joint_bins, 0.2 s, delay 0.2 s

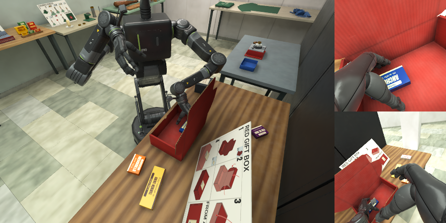R joints 73 35 -31 132 55 -106 110, 433 -95 382, 29 69 -66, 90 -42 -5, 96, tips 15 -12 123, 21 106 124, 4 106 125, -13 107 122, -28 104 102. L joints 69 29 -91 98 22 -84 125, 553 106 21, 28 -21 -94, -75 -66 -8, 96, tips 15 13 123, 21 -101 126, 4 -106 125, -13 -107 122, -27 -101 104. Torso joints 285. Base. Camera 1070 -123 712, -68 16 -71, 24 97 -1

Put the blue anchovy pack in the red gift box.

128 128 128 128 128 128 128 255 128 128 128 128 128 128 128 128 128 128 128 128 128 128 128 133 130 133 136 134 121 124 255 128 128 128 128 128 128 128 128 128 128 128 128 128 128 128 128 128 128 128
